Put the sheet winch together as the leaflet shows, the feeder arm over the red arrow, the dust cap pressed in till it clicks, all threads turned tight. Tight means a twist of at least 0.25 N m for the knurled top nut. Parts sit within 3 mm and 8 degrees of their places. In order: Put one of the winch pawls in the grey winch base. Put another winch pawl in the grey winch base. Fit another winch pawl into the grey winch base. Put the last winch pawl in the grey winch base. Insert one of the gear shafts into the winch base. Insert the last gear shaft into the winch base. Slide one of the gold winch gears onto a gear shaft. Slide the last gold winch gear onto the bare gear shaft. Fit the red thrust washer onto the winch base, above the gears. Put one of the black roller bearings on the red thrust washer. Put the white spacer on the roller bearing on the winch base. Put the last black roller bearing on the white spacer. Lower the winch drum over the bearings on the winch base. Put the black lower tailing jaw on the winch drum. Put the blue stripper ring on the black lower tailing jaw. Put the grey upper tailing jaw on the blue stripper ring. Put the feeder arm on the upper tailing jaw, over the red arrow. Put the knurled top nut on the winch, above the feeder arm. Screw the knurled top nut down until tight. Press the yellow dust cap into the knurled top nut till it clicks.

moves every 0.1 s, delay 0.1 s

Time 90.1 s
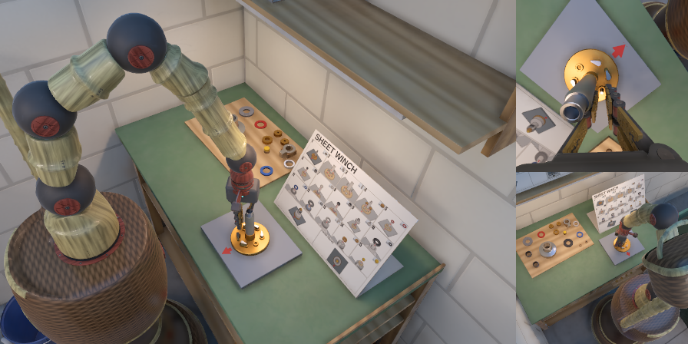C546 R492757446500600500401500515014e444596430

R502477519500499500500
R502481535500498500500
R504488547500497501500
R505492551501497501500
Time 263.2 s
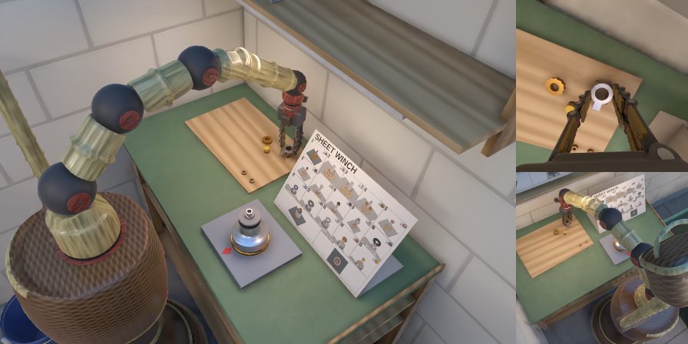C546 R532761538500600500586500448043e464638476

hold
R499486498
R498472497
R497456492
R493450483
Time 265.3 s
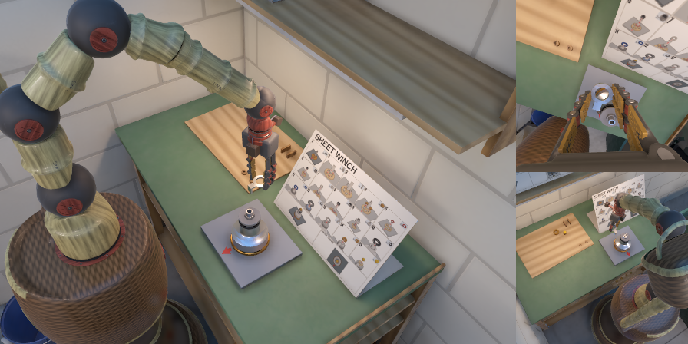C546 R503722458501600501584500446043e429586428

R482495448
R484502454
R490512472
R496517489
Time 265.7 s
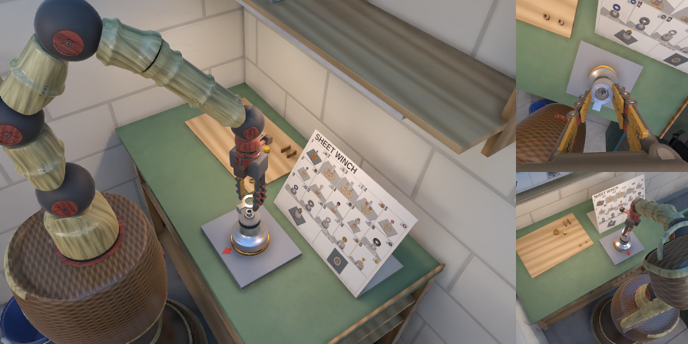C546 R496722438500600501583500445043e421583419

R499513498
R500504500
R499498499500501499500
hold
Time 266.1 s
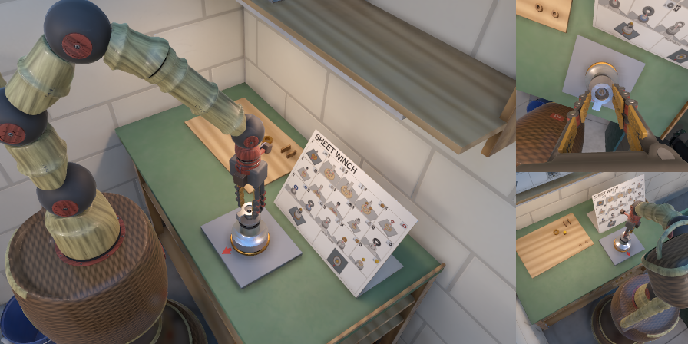C546 R496727437500600500583500445043e423584419

hold
hold
hold
R500499500
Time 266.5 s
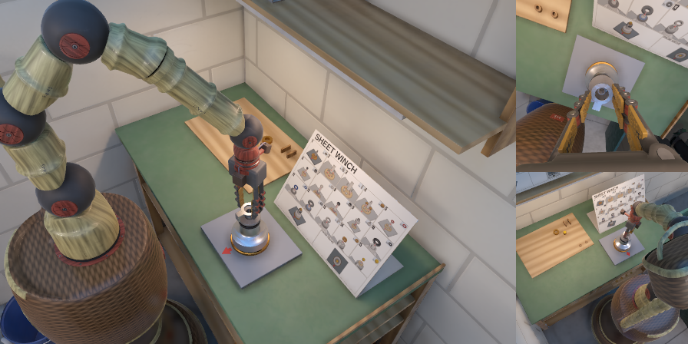C546 R496727437500600500583500444043e423584419

R500499501
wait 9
R499498499
R498498499
hold
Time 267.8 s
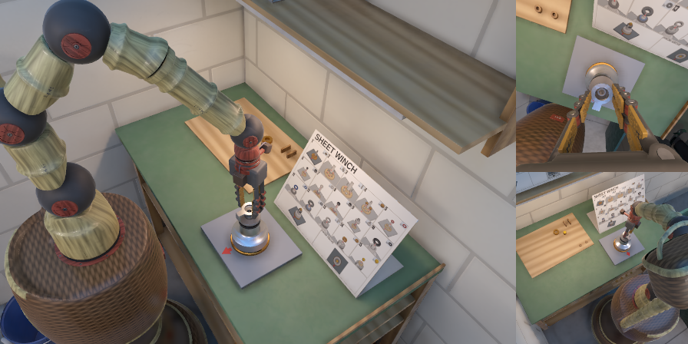C546 R496727438500600500583500444043e423584419

hold
hold
R499505499500501500500
R499511499500502500500
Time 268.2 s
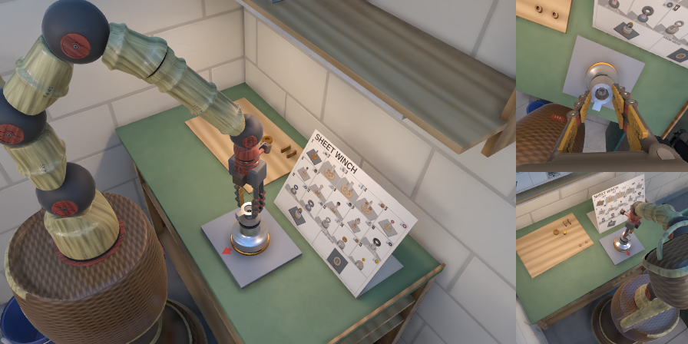C546 R496727438500600500583500444043e423584419

R499513499
R499510499500501500500
R498508499
R499506499
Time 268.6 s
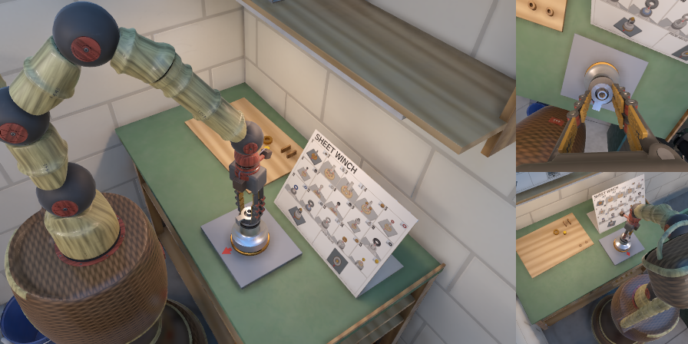C546 R496733438500600500582500442043e426586420

R499503499
hold
hold
R499498499
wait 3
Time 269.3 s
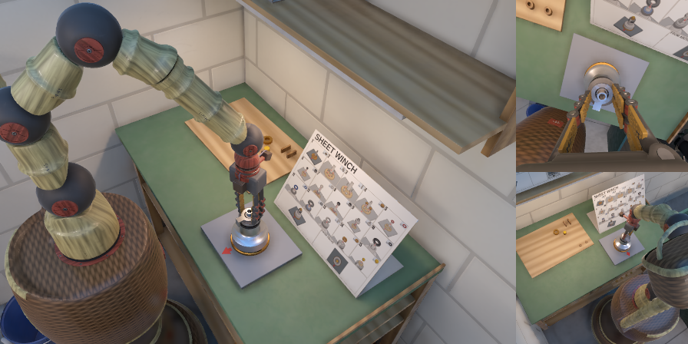C546 R496734438500600500582500442043e427587420

R499499499500500500510
hold
hold
hold
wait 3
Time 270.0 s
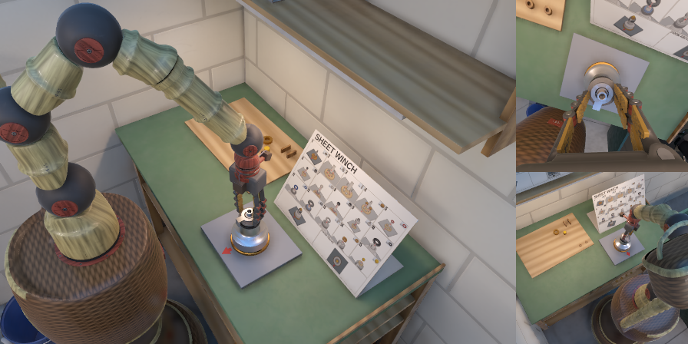C546 R496734437500600500582500442054e428587420

hold
R499487501
R499479505500498500503
R502482523500489500500
R504495542500481500500
